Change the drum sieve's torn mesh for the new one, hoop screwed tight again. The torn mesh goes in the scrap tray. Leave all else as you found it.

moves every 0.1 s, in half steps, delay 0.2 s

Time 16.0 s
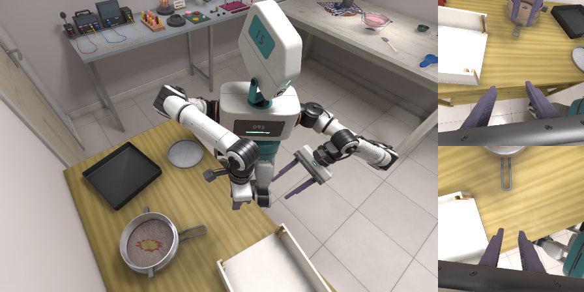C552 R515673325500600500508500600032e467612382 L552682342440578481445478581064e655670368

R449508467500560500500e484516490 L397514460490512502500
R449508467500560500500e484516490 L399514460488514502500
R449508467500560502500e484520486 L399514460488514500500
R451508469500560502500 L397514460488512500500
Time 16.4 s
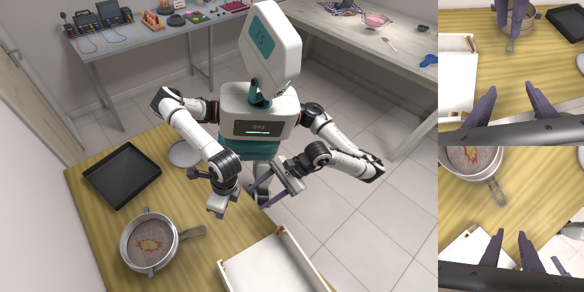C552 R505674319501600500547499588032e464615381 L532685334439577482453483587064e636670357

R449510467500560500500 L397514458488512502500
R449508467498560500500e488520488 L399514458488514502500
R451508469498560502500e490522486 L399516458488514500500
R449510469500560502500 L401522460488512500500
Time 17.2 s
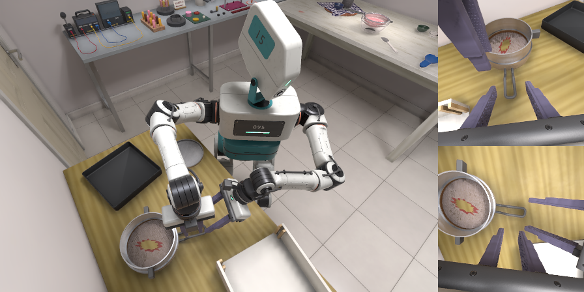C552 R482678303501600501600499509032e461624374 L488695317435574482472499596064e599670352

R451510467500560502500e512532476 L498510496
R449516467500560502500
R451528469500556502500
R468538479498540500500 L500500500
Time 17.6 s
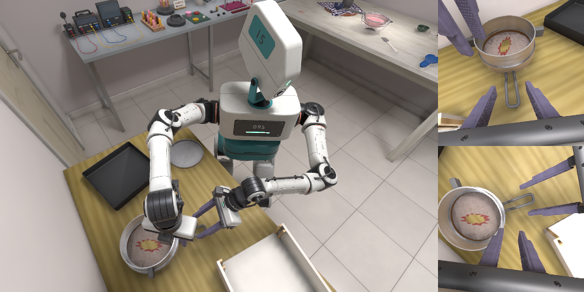C552 R472680297501600501595500468032e463631368 L487699316434573481473500596064e599672352

R482542488498522500500
R490526494500510502500
Re498512496
hold
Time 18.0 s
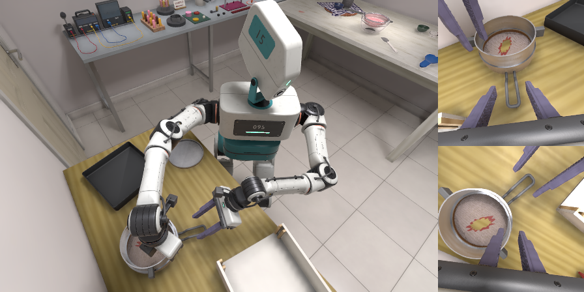C552 R466688293500600500583500444032e463635366 L487699316434573481473500596064e599672352

R500500500
hold
R500504500 L500502500
R500518500 L500516500
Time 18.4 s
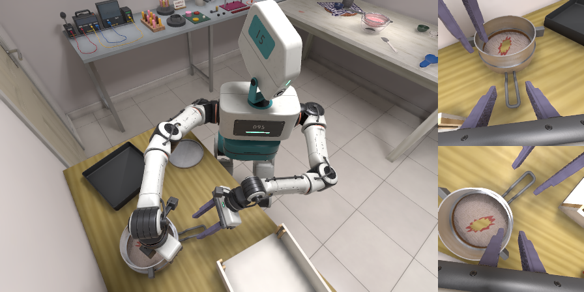C552 R466689292500600500583500444032e462636366 L487699316434573481473500596064e599672352

R498532500 L500534500
R498544498 L500546498
R498546498 L500548500
R498540500 L500540500
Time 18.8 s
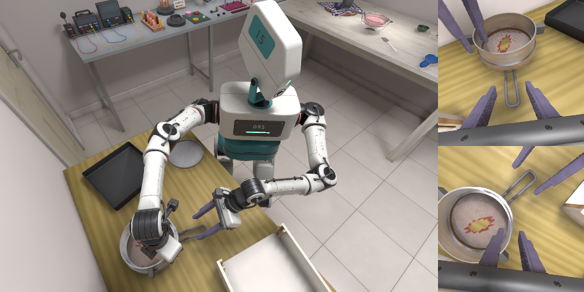C552 R465695292500600500583501444032e459638366 L487705316434573481473500596064e599676353

R500528500 L500528500
R500514500 L500516500
hold
R500500500
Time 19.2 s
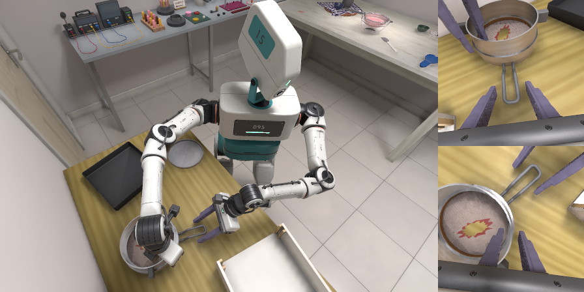C552 R465701292500600500583500444032e457640367 L486712316434573482473500596064e600680353

R500500498500500498468 L500500500500500500460
L500500500500500500460
R500500500500500500500 L500500500500500500460
hold
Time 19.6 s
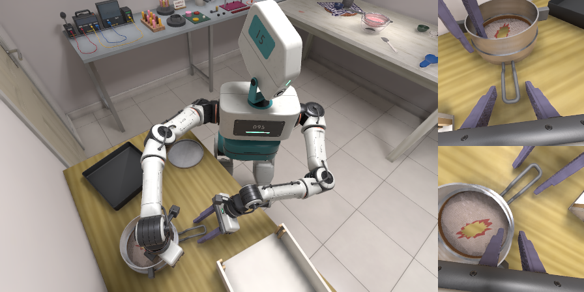C552 R465702292500600500583500444032e457640366 L486712316434573481473500596064e600680353

hold
L500500500500500500460
L500500502502500500490
L500500502502500500490
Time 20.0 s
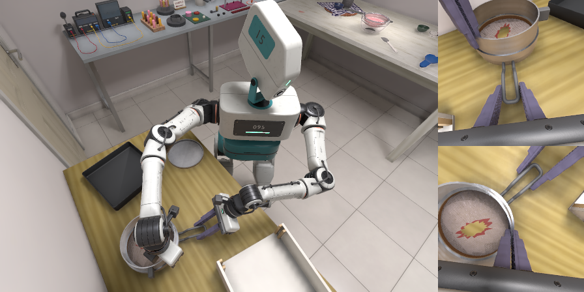C552 R465702292500600500583500444004e457640366 L486712316434573481473500596035e600680353

L500500502502500500490
hold
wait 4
R506498510498486500500
R512498520498468500500
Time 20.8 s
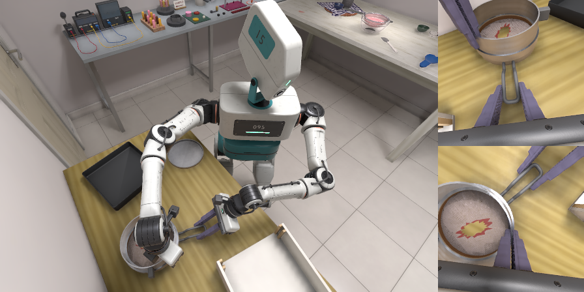C552 R465702292500600501583500444004e457640366 L486712316434573481473500596035e600680353

R517498532500452500500
R517498540500442500500 L500500498
R513498546500438500500e461482535
R507498548500438500500e461484537
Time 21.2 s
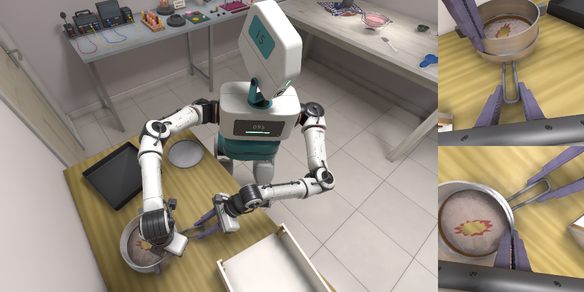C552 R468702299500600500597500474004e450637371 L486712316434573481473500596035e600680353

R501498548500440500500e459490537
R495498546500440500500
R491498544500440500500
R485498544500440500500
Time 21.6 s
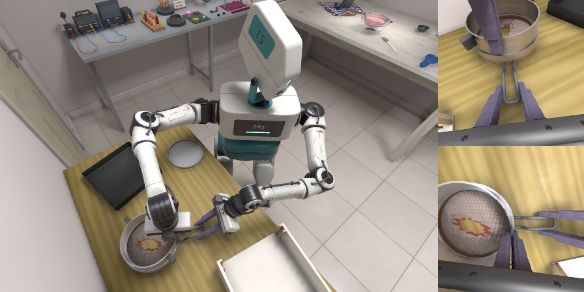C552 R469702309500600501598500521004e441635379 L486712316434573481473500596035e600680353

R479498542500440500500
R475498541500440500500
R471498535500440500500
R467498533500440500500
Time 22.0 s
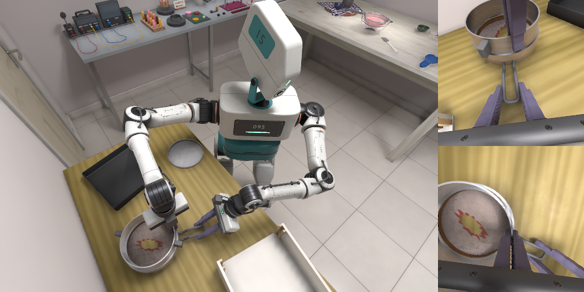C552 R463701320500600500573500568004e432637386 L486712316434573481473500596035e600680353

R463498529500440500500e473510533
R460498523500440500500e477508530
R458498519500440498500
R454498513500440500500
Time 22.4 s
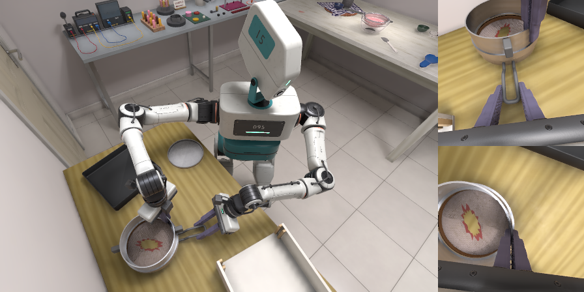C552 R456701325500600500540500592004e426640393 L486712316434573481473500596035e600680353

R454498507500440500500
R452498503500440500500
R452498497500440500500 L500500500500500500500
R454498491500440500500
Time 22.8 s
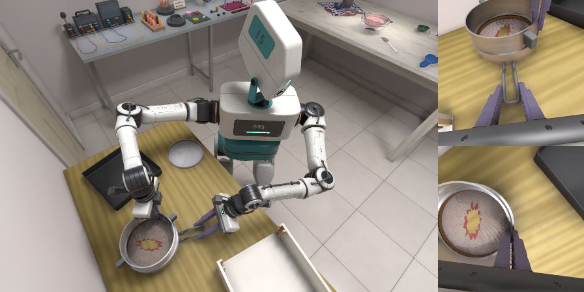C552 R446701327500600500493500600004e422644397 L486712316434573481473500596035e600680353

R456498485500440500500e502500498
R458498481500440500500
R462498477500440500500
R463498471500440500500
